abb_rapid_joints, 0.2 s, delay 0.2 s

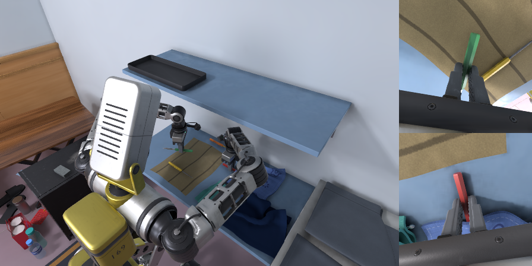R joints 100 11 -115 64 -70 74 -42, 544 -64 13, 1 0 -100, 100 1 1, 12. L joints 110 40 -111 102 103 -80 -2, 447 171 69, 0 0 -100, -86 -51 0, 12. Torso joints 239. Base. Camera -152 -477 873, 59 51 -63, 64 -76 -3
T_ROB_R: MoveAbsJ [100.0,10.7,-115.3,63.9,-70.2,73.5,-42.3], vmax, fine, tool0;
T_ROB_R: g_MoveTo 11.6;
T_ROB_L: MoveAbsJ [109.6,40.1,-110.8,101.7,103.0,-79.7,-1.5], vmax, fine, tool0;
T_ROB_L: g_MoveTo 11.6;
Set_torso [238.5];
Set_base [0.0,0.0,0.0];

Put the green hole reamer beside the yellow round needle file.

T_ROB_R: g_MoveTo 0.0;
T_ROB_L: MoveAbsJ [109.3,36.4,-110.1,106.5,103.1,-78.1,-10.3], vmax, fine, tool0;
T_ROB_L: g_MoveTo 0.0;
Set_base [-0.1,0.0,0.0];
